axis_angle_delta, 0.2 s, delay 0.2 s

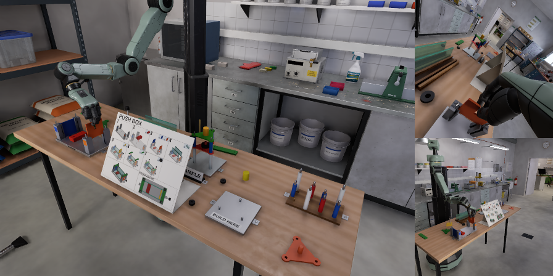R 486 418 167, -1 2 -100, -65 76 2, 0, tips 19 47 148, 31 65 150, 8 66 150, -13 51 68. Base. Camera 260 1666 734, -24 -84 -49, -96 26 2

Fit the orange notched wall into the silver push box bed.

position: 0.0 -0.1 -4.2; thumb: 0.1 1.1 -0.4; index: -0.1 -0.5 -0.1; middle: -0.1 -0.6 -0.3; ring: 0.0 -0.1 0.0
base: 0.0 0.0 0.0
